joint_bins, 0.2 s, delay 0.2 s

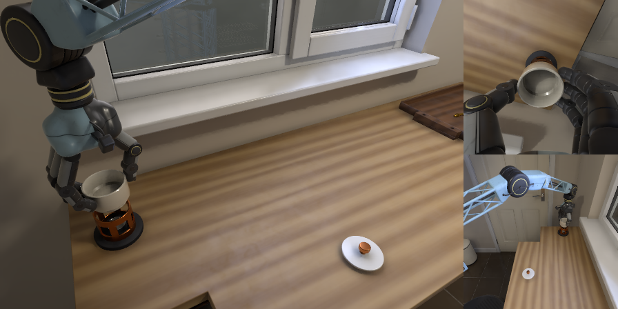R joints 18 68 11 46 -11 67 -63, 948 -217 139, -1 1 -100, 60 80 0, 76, tips 0 -51 176, 30 39 178, 0 48 178, -30 37 178. Torso joints 623. Base. Camera 625 139 522, 16 -78 -60, -98 -20 1

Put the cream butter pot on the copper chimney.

128 128 128 128 128 128 128 102 128 128 128 128 128 128 128 128 128 128 128 128 128 128 128 128
